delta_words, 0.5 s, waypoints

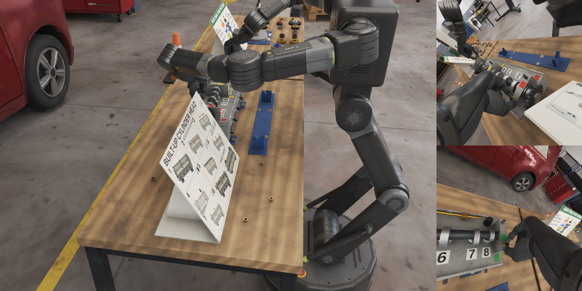R 53 673 1694, -1 100 -1, -75 0 66, 0, tips 11 36 124, 17 57 125, 7 44 67, -10 40 59, -21 40 54. L -81 673 1325, 0 100 1, -65 1 -76, 0, tips 20 -35 124, 16 -57 126, 6 -44 67, -10 -41 58, -21 -40 53. Base. Camera 860, -1 55 84, 100 1 0

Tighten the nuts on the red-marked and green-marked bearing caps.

R right 2 away 1 cw 25 open 1t511524490i503480491m500501496r499502497l499501497 L right 1 near 1 tipnear 1 cw 22 close 1t494480492i505524488m500499496r500499497l500499498 B500500500
